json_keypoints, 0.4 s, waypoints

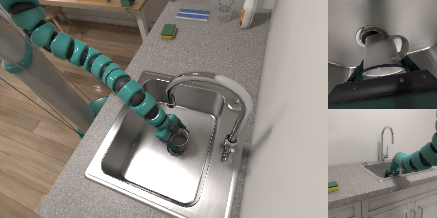R 448 -745 63, 35 -44 -82, 79 61 0, 86. Camera 349 -1030 813, 11 53 -84, 91 -40 -13
{"arm": {"points": [405.6, -692.1, 161.5, 405.6, -778.1, 62.4, 489.5, -712.8, 62.7]}}

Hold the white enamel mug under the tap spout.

{"arm": {"points": [399.5, -706.6, 144.8, 401.4, -790.3, 46.3, 479.3, -733.6, 46.7]}}
